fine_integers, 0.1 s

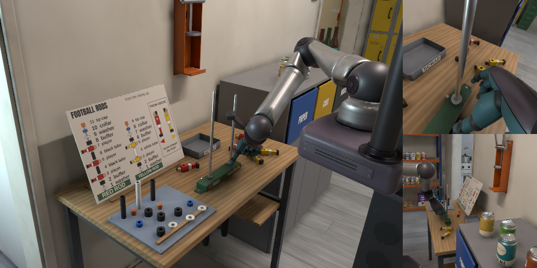R 451 51 62, 40 17 -90, 39 -92 0, 62, tips 15 -6 124, 15 98 125, 6 43 74, -10 40 66, -21 39 60. Base. Camera -320 894 652, 69 -60 -41, -64 -77 4
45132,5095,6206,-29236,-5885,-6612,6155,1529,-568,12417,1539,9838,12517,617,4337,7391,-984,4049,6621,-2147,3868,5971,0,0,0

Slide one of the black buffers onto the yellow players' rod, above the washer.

42686,8313,7253,-29278,-7040,-5298,4434,1524,773,12456,1540,8615,12547,617,4356,7381,-976,3983,6547,-2108,3859,5905,-2,-5,0
